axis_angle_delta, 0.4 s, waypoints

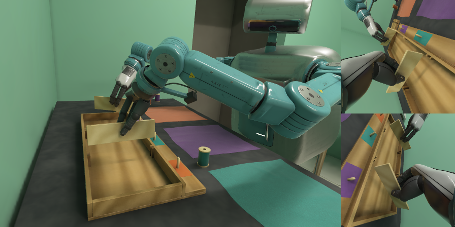R 700 -143 899, 37 -21 -91, 49 87 0, 2, tips 15 36 124, 24 54 125, 6 52 125. L 721 130 896, 43 0 -90, -1 100 0, 2, tips 16 -38 125, 24 -55 125, 7 -56 125. Base. Camera 813 633 1087, -38 -88 -28, -92 38 7

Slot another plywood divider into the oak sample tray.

right position: 2.2 9.1 -0.4; rotation: 0.00 -0.01 1.00 28.2; gripper: 0.0; thumb: 0.0 0.7 -0.2; index: -0.1 -0.3 -0.1; middle: 0.0 -0.4 -0.2
left position: 0.0 0.0 0.0; gripper: 0.0; thumb: 0.1 -0.8 -0.3; index: -0.1 0.4 -0.2; middle: 0.0 0.3 -0.1
base: 0.0 0.0 0.0
